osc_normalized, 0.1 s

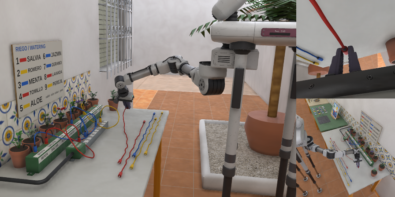R 811 -310 79, -1 -54 -84, 100 -3 0, 12. Base. Camera 89 1435 592, 31 -92 -23, -95 -32 2

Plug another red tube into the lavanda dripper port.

[0.042, 0.035, 0.062, 0.081, -0.005, -0.084, 1.00, 0.000, 0.000, 0.000]
